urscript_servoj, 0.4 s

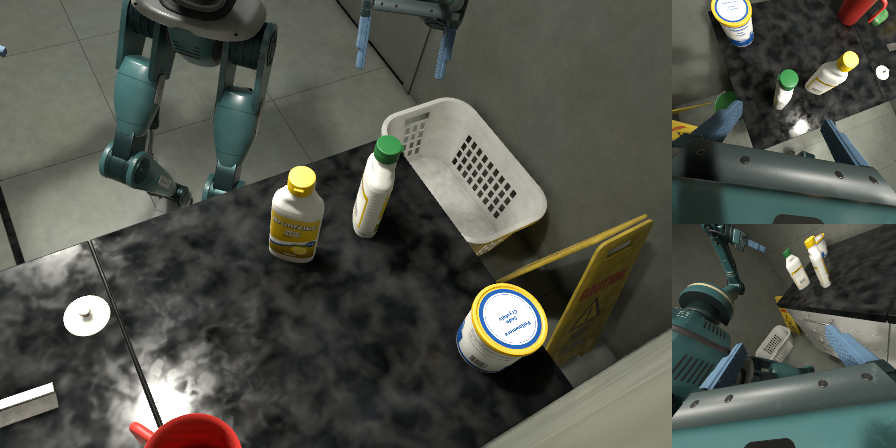R joints 42 37 -18 112 -61 85 -18, 377 -91 247, -20 93 -32, 93 8 -37, 110. L joints -35 72 90 124 -91 114 27, 285 493 291, 53 13 -84, 25 -97 0, 110. Torso joints 382. Camera 972 506 873, -55 -4 -84, -27 95 13
servoj([0.7407, 0.6460, -0.3144, 1.9535, -1.0664, 1.4861, -0.3131]) # right
rq_move(0) # right
servoj([-0.6166, 1.2584, 1.5748, 2.1674, -1.5938, 1.9852, 0.4645]) # left
rq_move(0) # left
set_torso([0.382])

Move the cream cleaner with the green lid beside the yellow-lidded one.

halt
